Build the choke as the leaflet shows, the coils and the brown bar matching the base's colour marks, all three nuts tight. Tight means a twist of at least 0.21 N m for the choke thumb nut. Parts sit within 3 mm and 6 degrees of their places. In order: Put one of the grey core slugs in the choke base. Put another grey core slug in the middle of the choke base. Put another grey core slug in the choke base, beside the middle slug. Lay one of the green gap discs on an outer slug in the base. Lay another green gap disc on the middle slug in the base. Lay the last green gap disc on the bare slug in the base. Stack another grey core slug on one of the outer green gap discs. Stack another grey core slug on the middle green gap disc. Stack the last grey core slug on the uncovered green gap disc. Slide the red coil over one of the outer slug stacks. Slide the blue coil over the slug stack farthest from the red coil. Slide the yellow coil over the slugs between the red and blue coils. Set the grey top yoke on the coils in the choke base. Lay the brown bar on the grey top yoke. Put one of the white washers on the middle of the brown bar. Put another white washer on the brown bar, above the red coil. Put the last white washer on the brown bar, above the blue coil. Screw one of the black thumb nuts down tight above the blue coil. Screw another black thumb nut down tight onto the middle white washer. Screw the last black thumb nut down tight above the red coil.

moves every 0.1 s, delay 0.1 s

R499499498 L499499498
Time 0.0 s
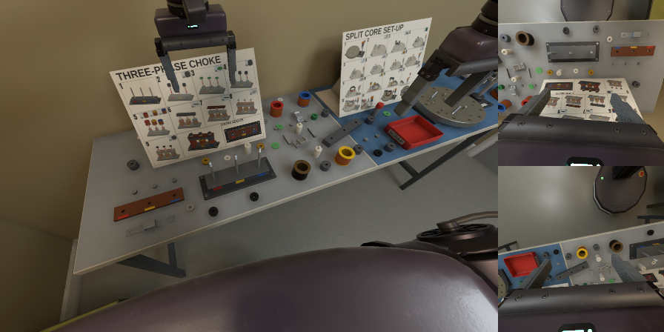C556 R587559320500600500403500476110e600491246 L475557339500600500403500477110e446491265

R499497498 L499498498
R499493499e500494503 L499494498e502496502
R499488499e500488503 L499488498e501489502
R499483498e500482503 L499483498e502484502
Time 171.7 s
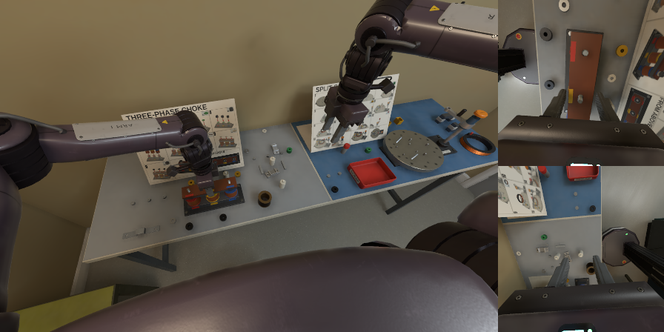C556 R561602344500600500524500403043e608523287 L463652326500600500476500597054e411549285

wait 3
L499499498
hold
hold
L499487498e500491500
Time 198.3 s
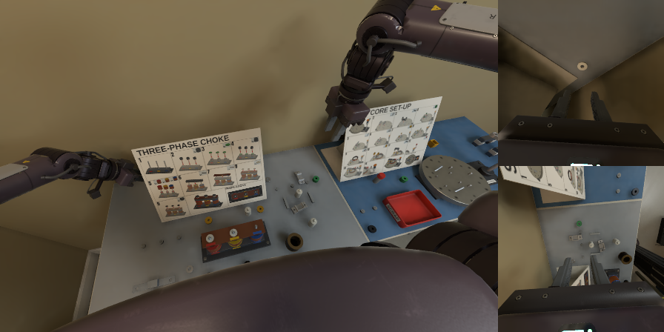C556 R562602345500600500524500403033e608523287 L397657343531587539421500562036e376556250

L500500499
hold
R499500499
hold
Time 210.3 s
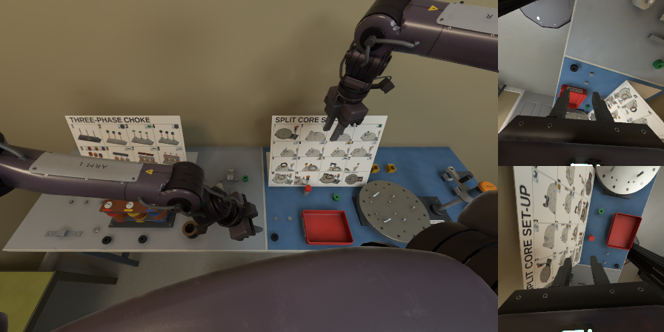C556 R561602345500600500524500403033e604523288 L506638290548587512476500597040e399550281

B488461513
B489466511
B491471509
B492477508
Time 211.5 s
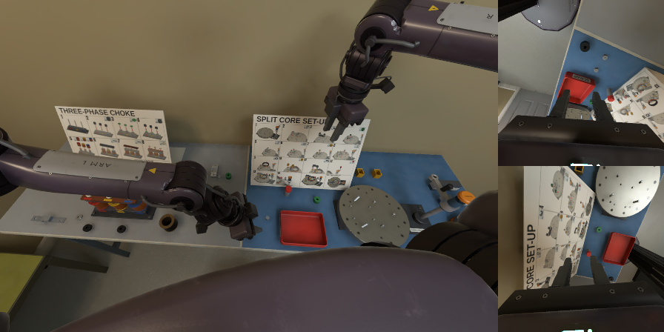C556 R562602345500600500524500403033e608523288 L506639290546588510478500598040e404549281

L494516499498510512500
L493518500498511513500
L492519500499511514500
L491518500500510514500
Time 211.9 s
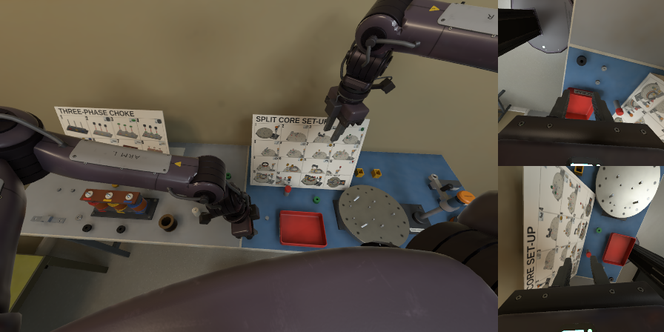C556 R562602345500600500524500403033e607523288 L503647290530595502494500600040e413548286

L491518500500511514500
L492518500501511513500e536496509
L493517501502510513500e535499507
L494513501501508511500e526502505
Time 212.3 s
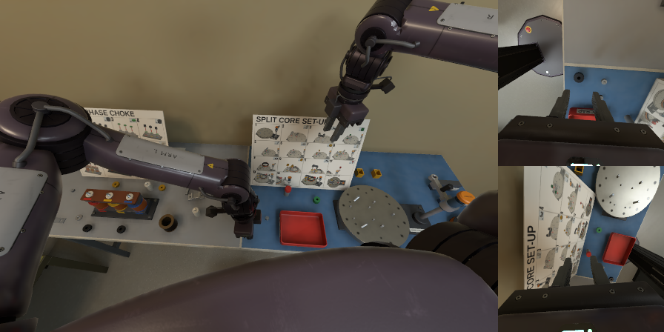C556 R561602345500600500524500403033e607523288 L499656291509600500511499599040e428547291

L495508500501505507500e519502502
L497503500501503503500
hold
hold
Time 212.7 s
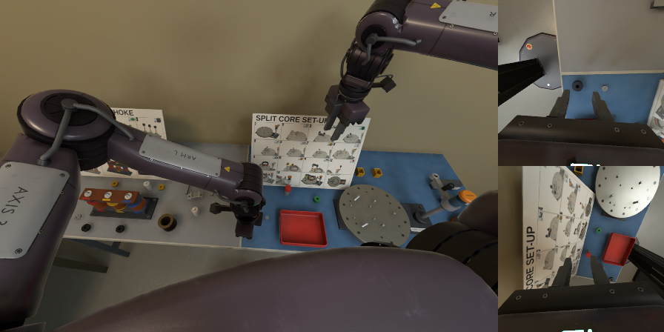C556 R561601345500600500524500403033e607523287 L498658291500600500518500598040e436546292

L499500498
hold
hold
hold
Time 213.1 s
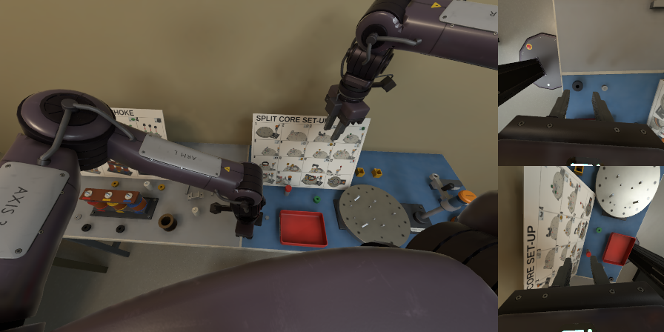C556 R561601345500600500524500403033e607523288 L498658291500600500518500598040e437546292

L499501498
hold
hold
hold
L503508495
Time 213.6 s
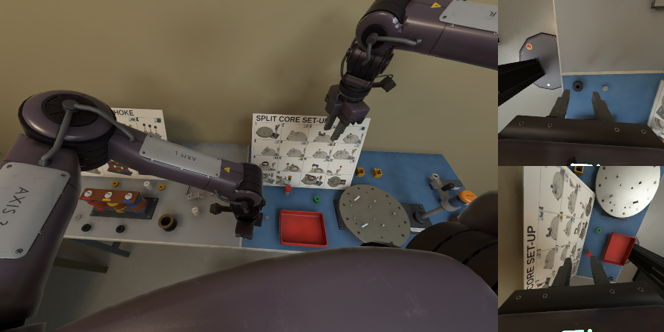C556 R561601345500600500524500403033e607523288 L498658291500600500518500598040e436547292

L506519492
L504530494e507527500
L501535497e503534498
L499527499e500528497
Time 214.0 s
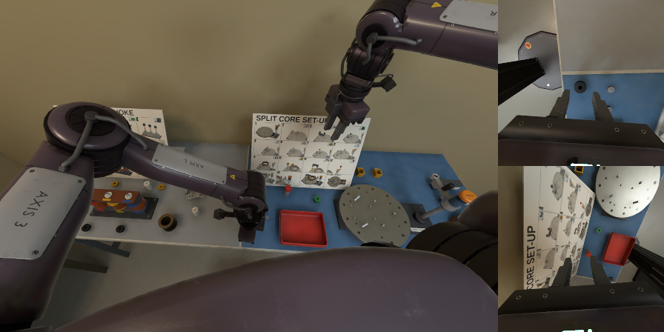C556 R561600345500600500524500403033e607523288 L500666289500600500518500598040e439553292

L498516499e499518497
L499508498e500510498
Le500504499
hold
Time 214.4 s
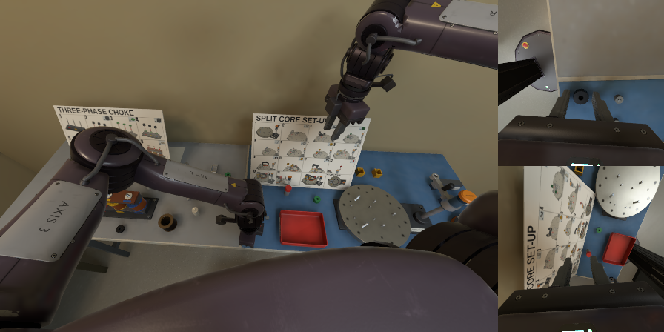C556 R561601345500600500524500403033e607523287 L500675289500600500518500598040e439563291

L499499499
L499499499500500500477
hold
hold
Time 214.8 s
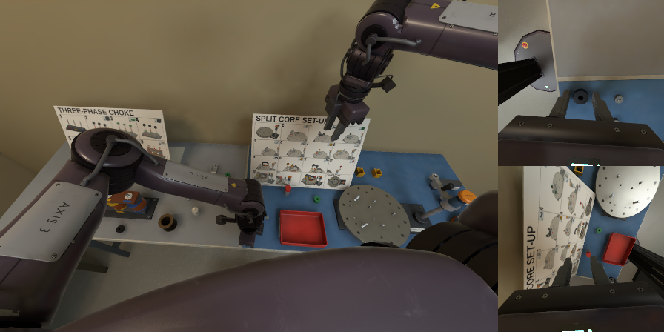C556 R561601345500600500524500403033e607523288 L499675289500600500518500598040e439563291

hold
hold
hold
L499497499
L499487499
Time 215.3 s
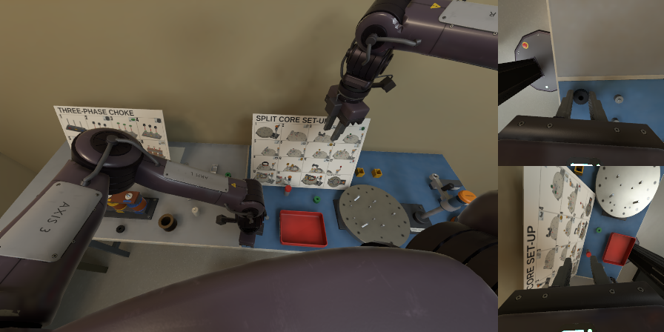C556 R561601345500600500524500403033e607523288 L500675289500600500518500598027e439563291

L499475499
L499461499
L496453499
L483457503e481470500
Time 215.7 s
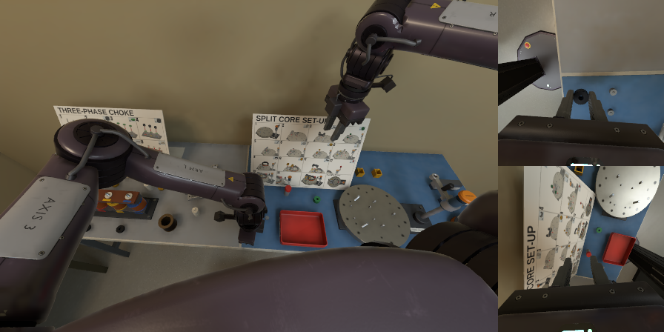C556 R561601345500600500524500403033e607523287 L499667289500600500518500598027e436557291

L469467507500499501500
L458478510500498500500
L451488512
L448492513499499500500
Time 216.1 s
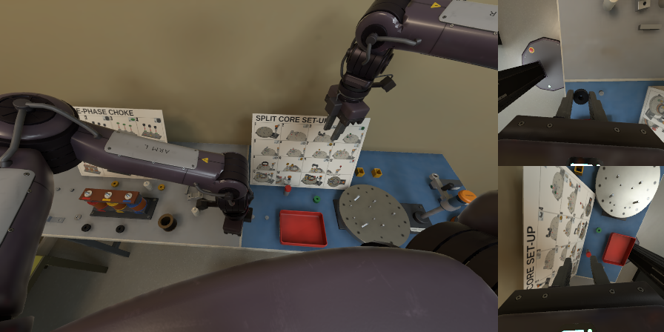C556 R561601345500600500524500403033e607523288 L487649292500600501516499599027e422545289

L449492513500498500500e459486480
L450491513500498500500
L450491512500499501500
L449491513500498501500
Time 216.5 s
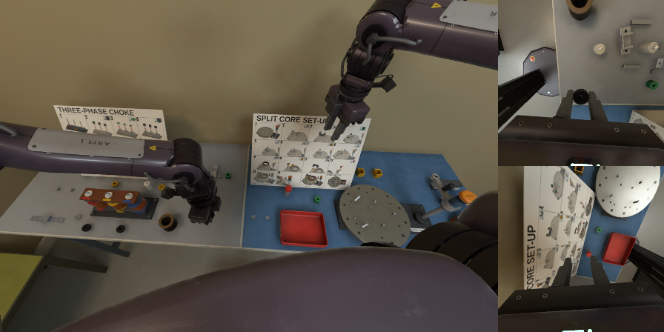C556 R562601345500600500524500403033e608523287 L468646298501600500514500599027e404540280

L449491513
L449492513500498500500e474491474
L449492513e479491476
L449491513500499500500e483493478
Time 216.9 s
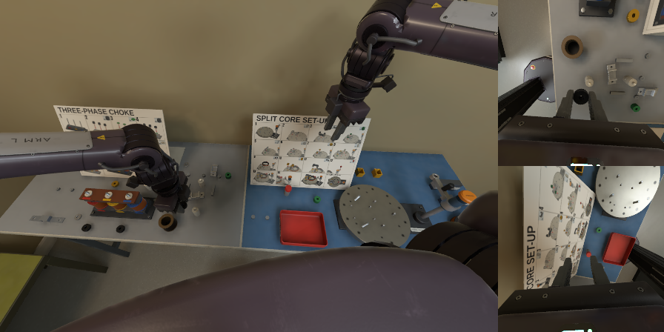C556 R562601345500600500524500403033e608523287 L443642305500600500511500599027e390536268

L450491512500498501500
L450491513e486504482
L450491513501498500500e487507483
L449492512500498500500
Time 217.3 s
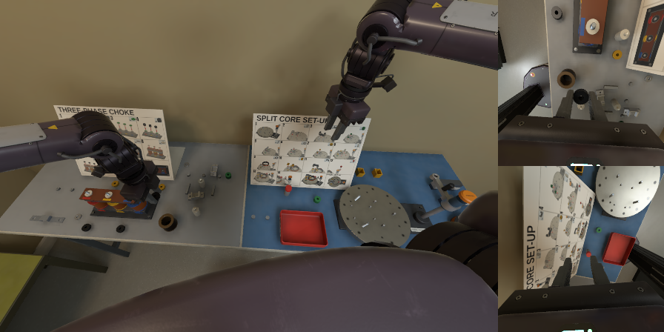C556 R562601345500600500524500403033e608523287 L423639311500600500510500600027e382534258

L451492512
L462493509500499501500
L474495506
L487497503
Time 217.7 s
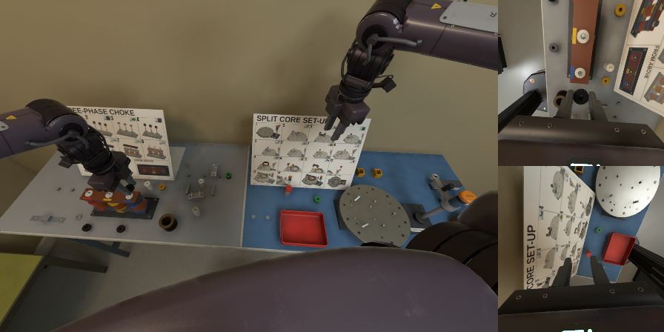C556 R562601345500600500524500403033e608523287 L402636317500600500508500600027e379535253

L497498500501499500500
hold
L500499498500500500500
hold
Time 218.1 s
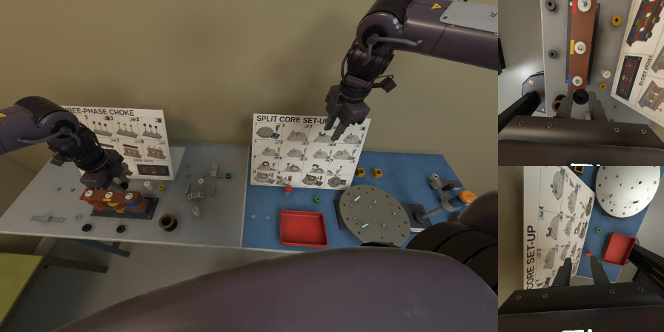C556 R562601345500600500524500403033e608523287 L396635318500600500506500600027e378535252

L500501499
L498505497
L495510495
L495514494
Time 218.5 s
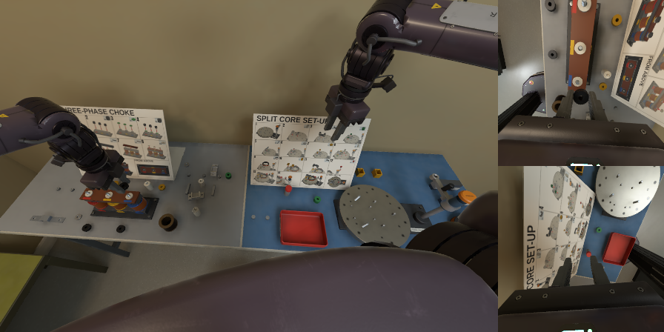C556 R562601345500600500524500403033e608523287 L396636318500600500507500600027e378536252

L496516495e499514502
L497512496
L499508498
L500506499
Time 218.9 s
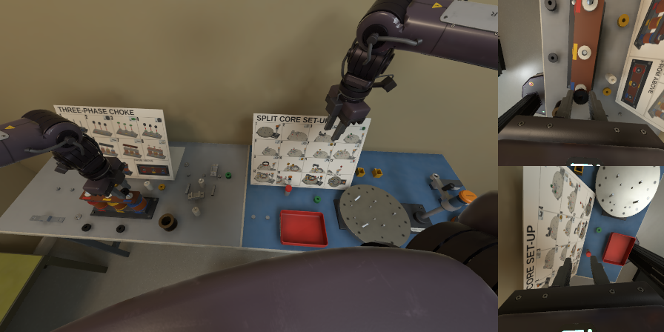C556 R562601345500600500524500403033e608523287 L394642316500600500507500600027e377540252

L500506499
L500505499
L501504499500504500500
L500501499500521500500e501503503
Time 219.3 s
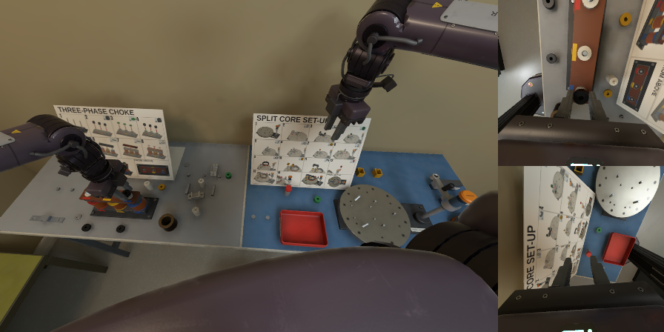C556 R562601345500600500524500403033e608523287 L394645316500600500507500600027e377541252

L500501499500539500500
L500501499500547500500
L500501499500548500500e501502502
L500501499500548500500
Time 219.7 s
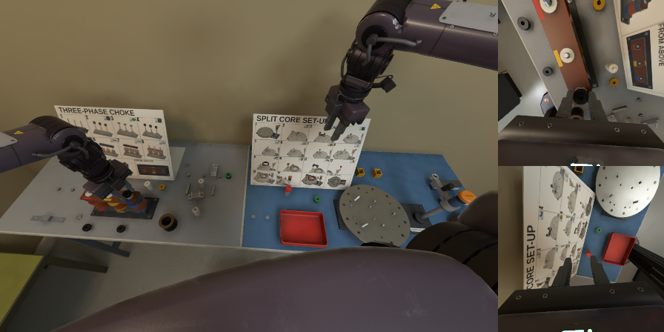C556 R562601345500600500524500403033e608523288 L394646317500600500554500584027e378541253

L500501499500549500500e502503504
L500501499500549500500
L500501499500548500500
L500501499500548500500e500503501
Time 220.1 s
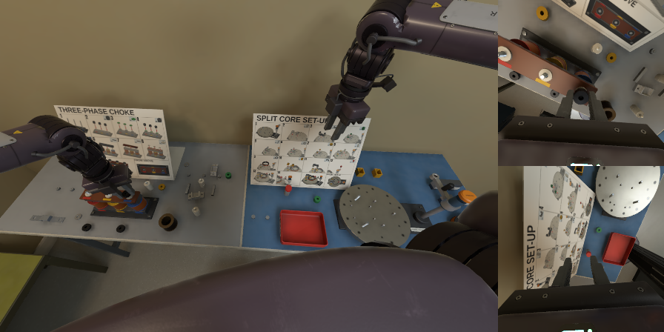C556 R562601345500600500524500403033e608523288 L394645317500600500594500534027e378541253

L500501499500549500500
L500501499500549500500e502502504
L500501499500548500500
L500501499500548500500
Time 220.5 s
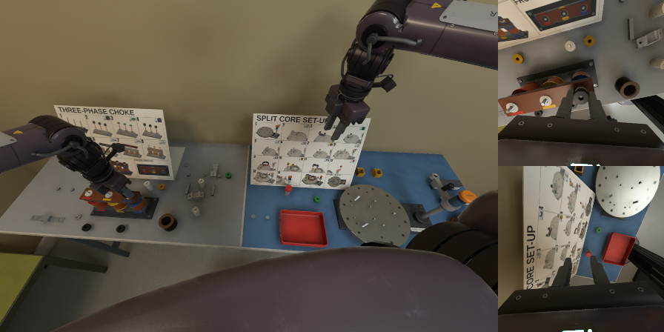C556 R562601345500600500524500403033e608523288 L394645317500600500588500453027e377541253

L500501499500549500500e500504501
L501501499500549500500
L501501499500548500500
L501501499500549500500
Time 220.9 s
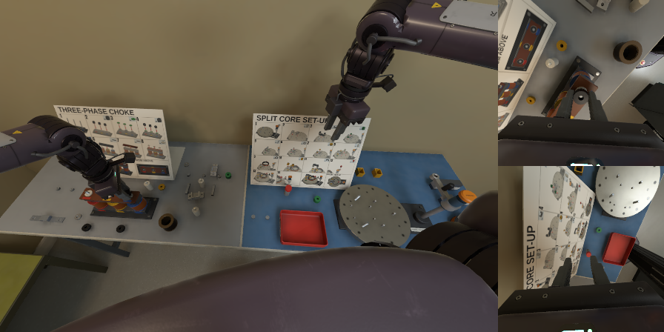C556 R562601345500600500524500403033e608523288 L394645317500600500533500406027e377541253

L501501499500545500500
L500501499500528500500
hold
hold
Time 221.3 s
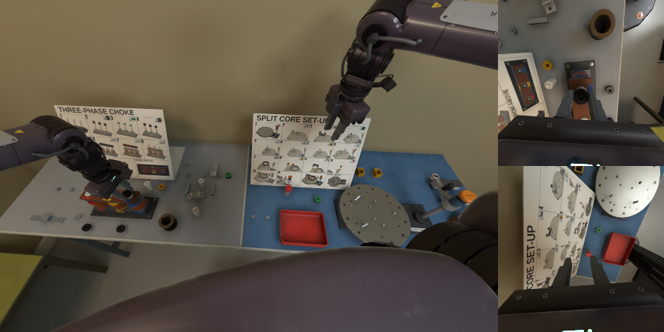C556 R562601345500600500524500403033e608523288 L394645317500600500474500404027e378539254

hold
L501501499500500500510
L501501499500500500508
hold
L500501499500496500500
L500501499500478500500
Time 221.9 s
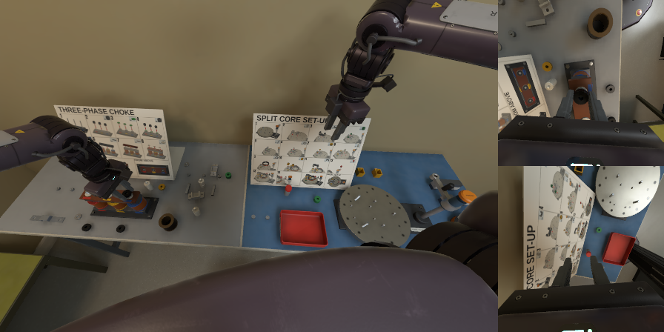C556 R562601345500600500524500403033e608523288 L394645317500600500472500404027e378539254

L501500499500459500500
L501499498500451500500
L500499498500450500500
L500499498501450500500e499505499
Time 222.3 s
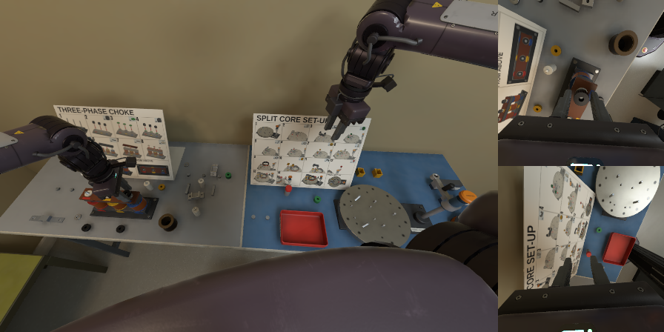C556 R562601345500600500524500403033e608523287 L394646316500600500533500406035e378542252

L500500499501449500500
L500499499500449500500
L500499499500450500500
L500500499500450500500
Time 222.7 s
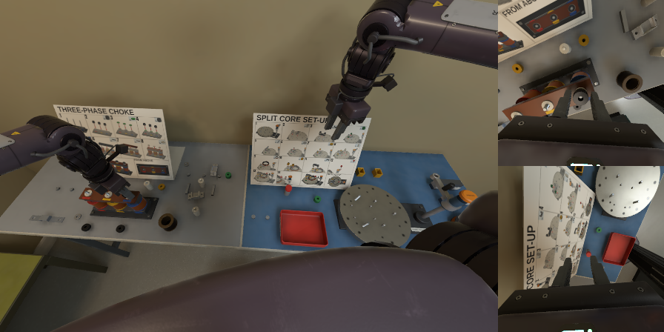C556 R562600345500600500524500403033e608523287 L394645316500600500586500449035e377544251

L500500499500449500500
L500499499500449500500e501506502
L500499499500450500500
L500499499500450500500
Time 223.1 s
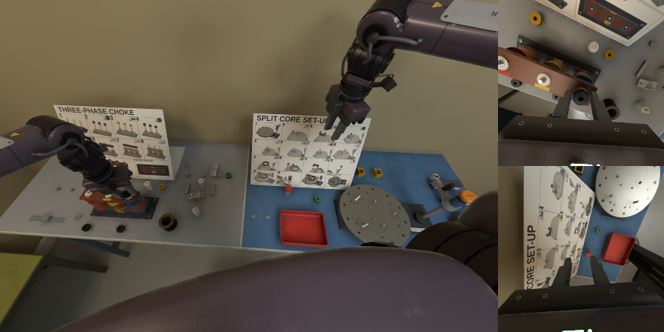C556 R562601345500600500524500403033e608523287 L394646317500600500597500524035e376548250

L500500498500450500500
L501499499500450500500e501505503
L501499499500449500500
L500499499500449500500
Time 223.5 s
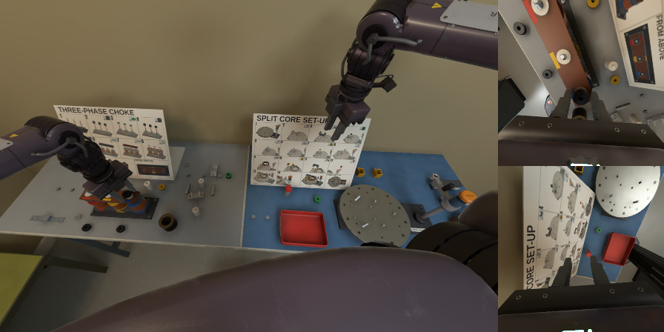C556 R562601345500600500524500403033e608523287 L394646317500600500544500590035e376551250

L500500498500450500500
L500500499500450500500e501505501
L500500499500450500500
L500499499500450500500
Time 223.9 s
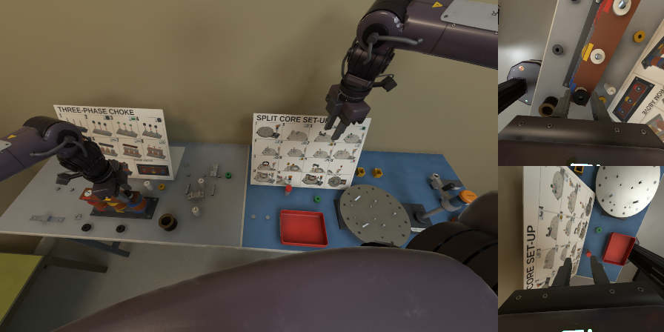C556 R562600345500600500524500403033e608523287 L394646317500600500468500595035e375553249

L500499498500449500500
L500499498500449500500e502500505
L501499499500450500500e502495505
L501499499500450500500
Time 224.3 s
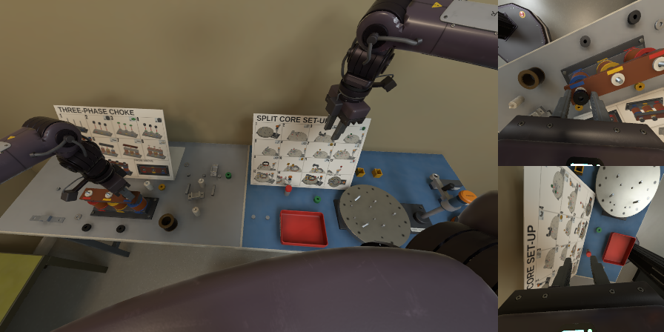C556 R562601345500600500524500403033e608523287 L394646317500600500410500544035e375555248

L500500499500450500500
L500500499500450500500e502499505
L500500499500449499500
L500498499500449500500e501500501
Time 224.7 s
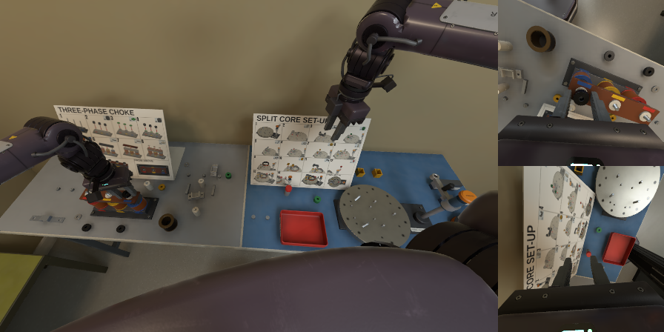C556 R562601345500600500524500403033e608523287 L394646317500600500405500468035e376555249

L500499498500453500477
L501499499500471500500
L500500498500489500500
hold
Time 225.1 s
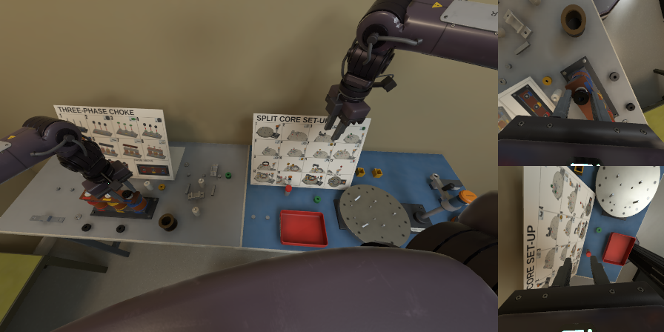C556 R562601345500600500524500403033e608523287 L394646316500600500435500424035e375556248

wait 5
L501499500
hold
hold
L501499500500522500500
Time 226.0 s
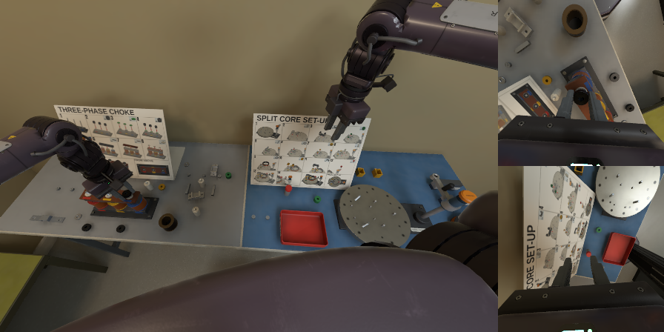C556 R562601345500600500524500403033e608523288 L394646317500600500437500422026e376556249

L501499500500544500500
L501499500500550500500
L501499500500550500500e502493505
L501499500500551500500
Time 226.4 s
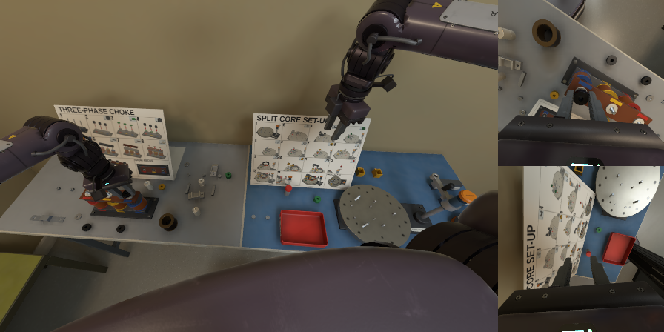C556 R562601345500600500524500403033e608523288 L394646317500600500404500473026e376555249

L501499500500551500500
L501499500500551500500
L501499500500551500500e502494505
L501499500500551500500
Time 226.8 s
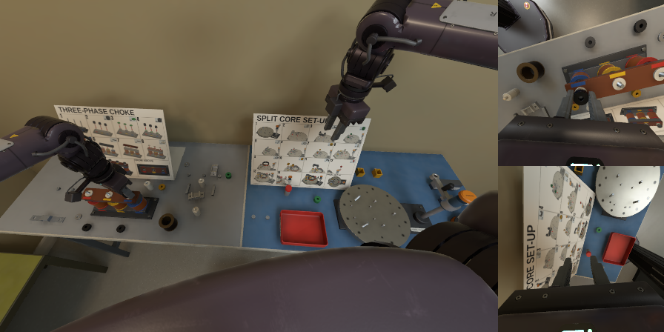C556 R562601345500600500524500403033e608523288 L394646317500600500413500549026e376552250

L501499500500551500500
L501499500500551500500e502493506
L501499500500551500500
L501499500500550500500
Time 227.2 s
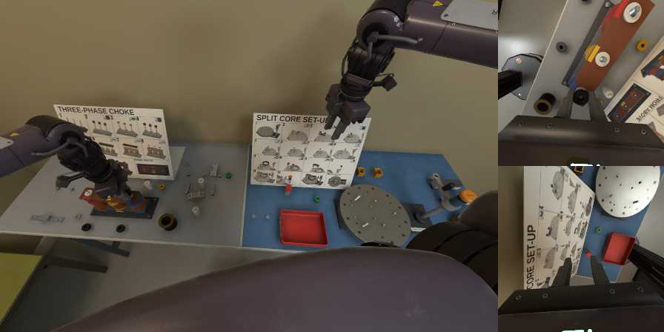C556 R562600345500600500524500403033e608523288 L394646317500600500474500596026e376549250

L501499500500550500500e502491505
L501499500500551500500
L501499500500551500500
L501499500500551500500
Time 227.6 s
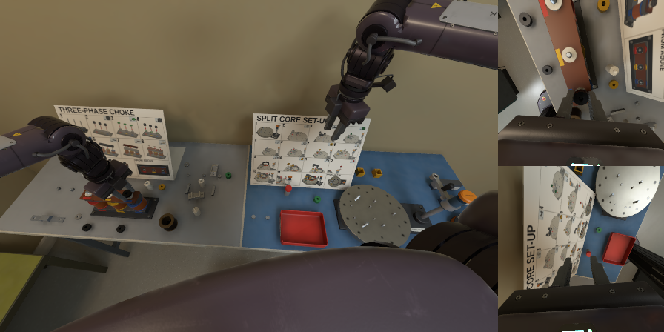C556 R562601345500600500524500403033e608523288 L394646317500600500549500587026e377546251

L501499500500551500500
L501499500500550500500e503491505
L501499500500550500500
L501499500500551500500
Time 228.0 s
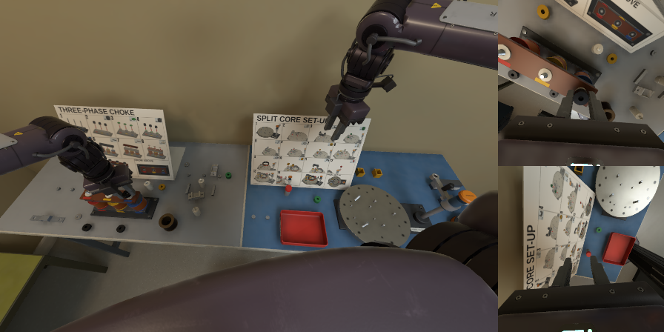C556 R562601345500600500524500403033e608523288 L394646317500600500596500527026e377543252

L501499500500551500500e502500504
L501499500500550500500
L501499500500550500500
L501499500500551500500e501500502
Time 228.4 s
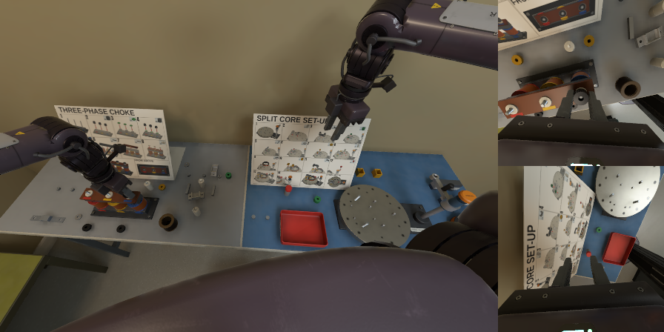C556 R562601345500600500524500403033e608523288 L394646317500600500588500452026e378542253

L501499500500551500500
L501499500500551500500e500502501
L501499500500550500500
L501499500500550500500
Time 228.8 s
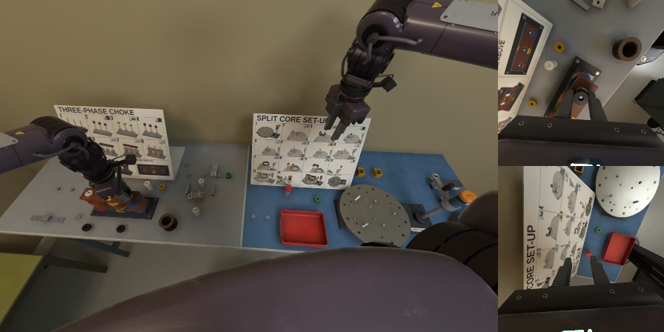C556 R562601345500600500524500403033e608523288 L394646317500600500528500404026e378542253

L501499500500547500510
L501499500500530500509
L501499500500511500500
hold
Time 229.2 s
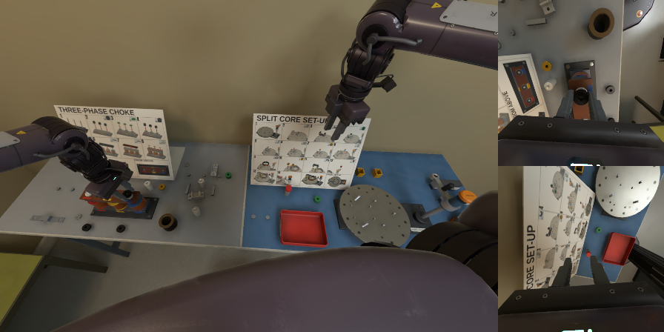C556 R562601345500600500524500403033e608523288 L394646317500600500472500404026e378539254

hold
L500499498
hold
hold
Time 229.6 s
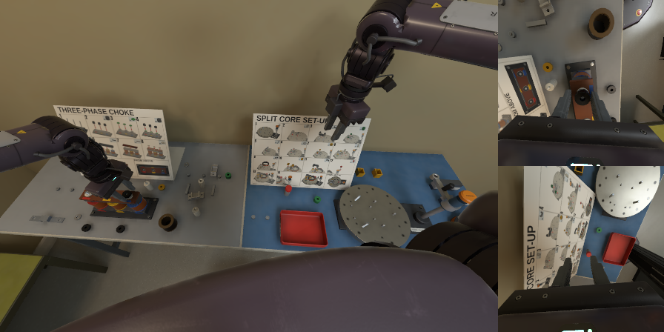C556 R562601345500600500524500403033e608523287 L394646317500600500472500404035e378539254

hold
hold
hold
L500500499500478500500
L500500499500457500500
